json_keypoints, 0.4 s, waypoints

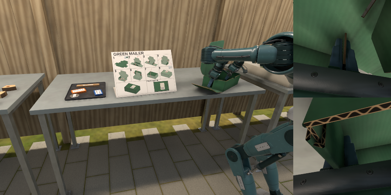R 534 -133 30, 40 9 -91, -24 97 -1, 9. L 501 101 18, 27 11 -96, -41 91 -1, 2. Base. Camera -340 1105 475, 79 -44 -42, -48 -88 1
{"right": {"points": [486.0, -144.0, 139.4, 537.6, -147.1, 30.1, 530.7, -118.7, 30.0]}, "left": {"points": [468.6, 87.7, 133.1, 496.1, 111.5, 18.2, 505.3, 91.0, 18.3]}, "base": [0.0, 0.0, 0.000]}

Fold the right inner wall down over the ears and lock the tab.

{"right": {"points": [485.9, -143.4, 110.7, 538.1, -146.8, 1.8, 531.8, -120.2, 1.4]}, "left": {"points": [469.2, 90.8, 116.4, 495.0, 114.3, 1.1, 503.4, 96.1, 1.0]}, "base": [-0.1, 0.4, 0.000]}
